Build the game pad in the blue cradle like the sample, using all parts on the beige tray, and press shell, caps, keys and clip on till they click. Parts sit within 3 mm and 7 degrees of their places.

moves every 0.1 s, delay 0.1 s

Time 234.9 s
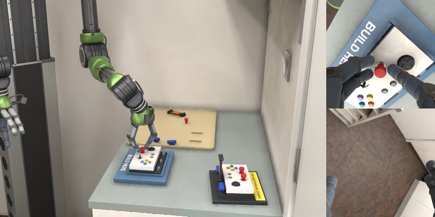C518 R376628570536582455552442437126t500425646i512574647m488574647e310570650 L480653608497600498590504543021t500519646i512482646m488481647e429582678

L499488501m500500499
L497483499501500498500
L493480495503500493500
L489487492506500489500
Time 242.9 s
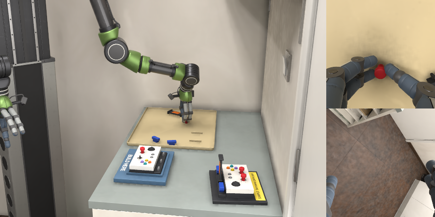C518 R376628570536582455552442437126t500425646i512574647m488574647e310570650 L526664714501600497469504595010t500514646i512487646m488486647e451578688

L499488500
L499476499
L497464493500502500500
L492460484500504500500
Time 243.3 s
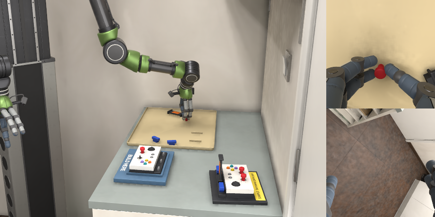C518 R377628570536582455552442437126t500425646i512574647m488574647e310570650 L526658713501600497470504595010t500514646i512487646m488487647e448579688

L486460467500509500500
L480463452500514500500
L475469438500518500500
L472475432500521500500
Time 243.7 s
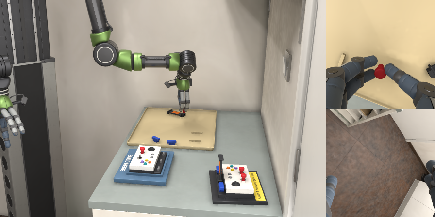C518 R376628570536582455552442437126t500425646i512574647m488574647e310570650 L520645699501600497483503599010t500514646i512487646m488487647e437581685

L470481428500522500500
L470485427499523501500
L469488426499523501500
L470491426499524501500
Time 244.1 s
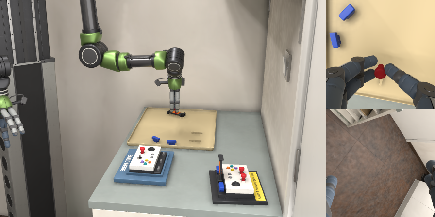C518 R376628570536582455552442437126t500425646i512574647m488574647e310570650 L510639674500600497510503599010t500514646i512487646m488487647e426582684

L470494425499524501500
L470496425499524500500
L470498424499524500500
L470500424499524500500
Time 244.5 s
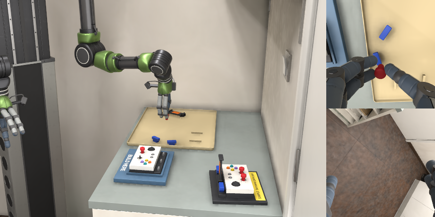C518 R376628570536582455552442437126t500425646i512574647m488574647e310570650 L499637649499600498537502593010t500514646i512487646m488487647e424582685

L470502424499524501500
L470504425499523501500
L469507425499523501500
L470510426499523500500
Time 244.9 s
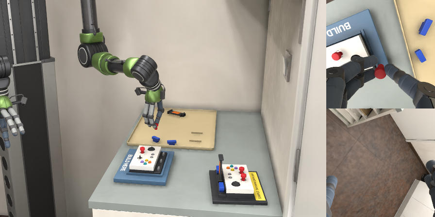C518 R376628570536582455552442437126t500425646i512574647m488574647e310570650 L489639623498600499561503579010t500514646i512487646m488487647e429582680

L472514430499521500500
L475517437499519501500
L480521451500514501500
L485523465499510501500
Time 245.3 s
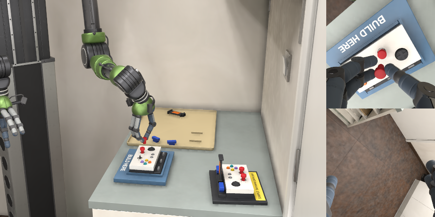C518 R376628570536582455552442437126t500425646i512574647m488574647e310570650 L480644601497600499578503563010t500514646i512487646m488487647e432580669

L491517481499505500500
hold
L499502499
hold
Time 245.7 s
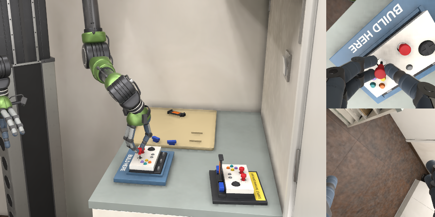C518 R376628570536582455552442437126t500425646i512574647m488574647e310570650 L478649596497600499580503559010t500514646i512487646m488487647e433580665

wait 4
L500499501
hold
hold
L500501501
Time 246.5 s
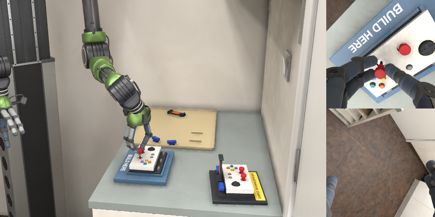C518 R376628570536582455552442437126t500425646i512574647m488574647e310570650 L478649596497600499580503559010t500514646i512487646m488487647e433580666

L501502501499500500500
L501503501
L500503501
L499503501
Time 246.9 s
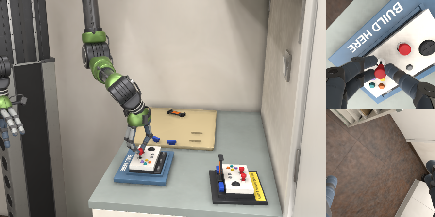C518 R376628570536582455552442437126t500425646i512574647m488574647e310570650 L478650596497600498580504559010t500514646i512487646m488487647e433580666

L499503501
L500503501
L500504501
L500505501
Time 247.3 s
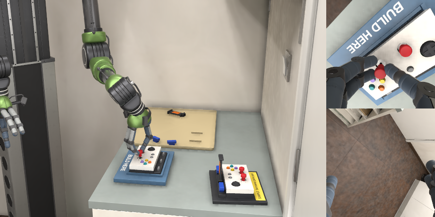C518 R376628570536582455552442437126t500425646i512574647m488574647e310570650 L478651596497600498580504559010t500514646i512487646m488487647e433580665

L499506501
hold
hold
hold
